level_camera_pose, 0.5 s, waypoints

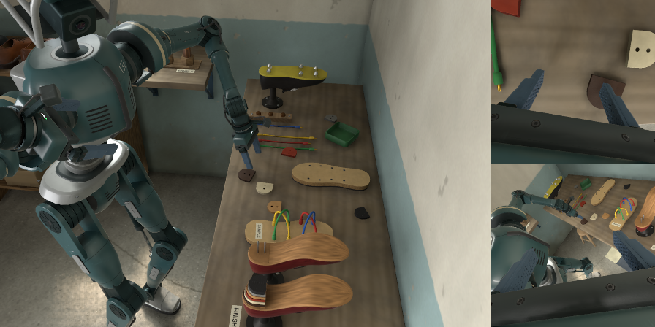R -280 465 642, 48 50 72, 67 33 -67, 110. L 30 991 1182, 28 95 -10, -34 0 -94, 81. Base. Camera 1809, 0 65 76, 100 0 0
R430616411548550572567533433110 L508748545528595490466500406081 B500500500

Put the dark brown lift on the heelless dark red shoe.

L507753543528595490466500406081
